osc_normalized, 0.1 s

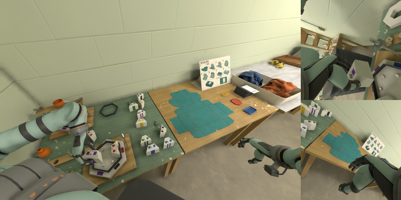R 418 -262 192, 0 0 -100, 94 35 0, 50, tips 13 8 105, 18 70 106, 3 71 106. L 148 350 195, 12 -31 -94, 92 39 -1, 30, tips 12 -17 104, 17 -60 105, 4 -61 105. Base. Head 24 38. Camera 104 35 661, 68 32 -67, 40 -92 -3

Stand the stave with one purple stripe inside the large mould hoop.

[0.000, 0.000, 0.000, 0.000, 0.000, 0.000, -0.26, 0.000, 0.000, 0.000, 0.000, 0.000, 0.000, 0.000, 0.000, 0.000, -0.001, 0.002, -0.065, -0.005, -0.008, -0.037, 0.62, 0.000, 0.000, 0.000, 0.000, 0.000, 0.000, 0.000, 0.000, 0.000, 0.000, 0.000, 0.000, 0.000, 0.000]
